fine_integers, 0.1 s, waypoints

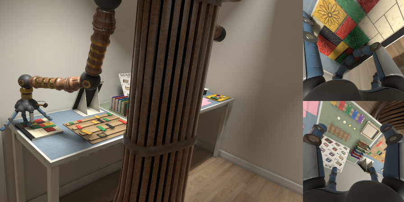R 534 -402 1246, 0 0 -100, 0 100 0, 195, tips 0 -110 179, 109 0 179, 0 109 179, -109 0 179. L 556 515 816, 0 0 -100, -97 -24 0, 5, tips 0 12 162, 142 0 161, 0 -12 162, -139 0 164. Base. Camera -936 681 1470, 77 -56 -29, -56 -82 11
53404,-40192,124619,-3,-31397,-33,19540,0,-10958,17893,10937,2,17900,1,10940,17898,-10938,2,17899,55632,51514,81621,-24721,19358,4,464,0,1192,16199,14184,5,16134,-9,-1232,16179,-13888,-1,16372,0,0,0

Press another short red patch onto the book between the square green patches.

53370,-40215,124639,-6,-31409,-11,19540,0,-10955,17894,10936,2,17900,1,10935,17900,-10935,2,17900,55410,50865,81882,-24729,19369,15,614,0,1278,16319,14480,4,15862,-3,-1340,16294,-14188,-1,16072,24,-70,2
